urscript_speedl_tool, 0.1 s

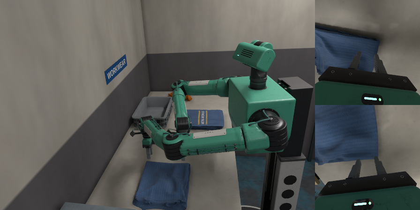R 74 912 1199, -1 99 -11, 20 12 97, 39. L -127 909 1236, -2 99 -12, 19 12 97, 38. Base. Camera 1016, -4 43 90, 100 9 0

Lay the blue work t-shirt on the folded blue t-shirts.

speedl(in_tool([0.003, 0.046, 0.105, 0.00, 0.00, 0.00]), a=5) # right
rq_move(164) # right
speedl(in_tool([0.003, 0.054, 0.098, 0.00, 0.00, 0.00]), a=5) # left
rq_move(167) # left
set_base([0.000, 0.000, 0.00])
